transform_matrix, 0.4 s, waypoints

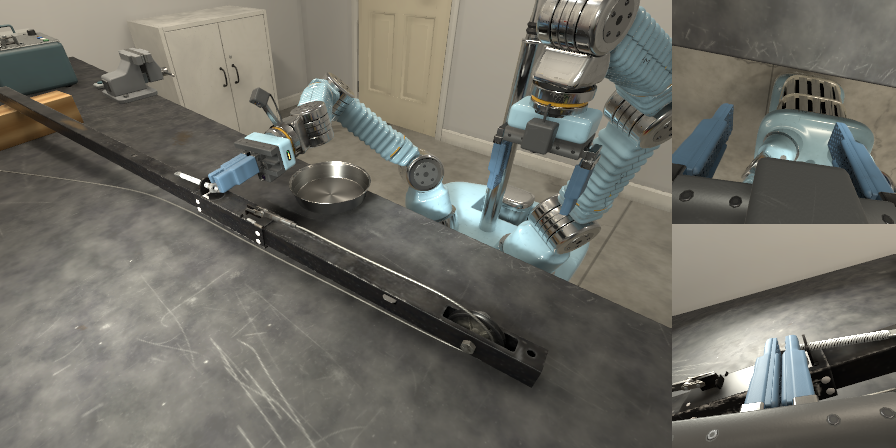R 707 -168 955, 99 11 -7, 10 -99 -10, 6. L 425 203 953, 0 0 -100, 0 -100 0, 94. Camera 944 334 1253, -55 -58 -60, -70 71 -4
right matrix: 0.084 0.099 0.992 0.707 -0.094 -0.990 0.106 -0.168 0.992 -0.102 -0.073 0.955; gripper: 0.006
left matrix: 1.000 0.000 -0.002 0.425 0.000 -1.000 0.000 0.203 -0.002 0.000 -1.000 0.953; gripper: 0.094

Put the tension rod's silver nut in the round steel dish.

right matrix: 0.238 0.094 0.967 0.709 -0.140 -0.982 0.129 -0.169 0.961 -0.166 -0.220 0.961; gripper: 0.000
left matrix: 1.000 0.000 -0.001 0.425 0.000 -1.000 0.000 0.202 -0.001 0.000 -1.000 0.953
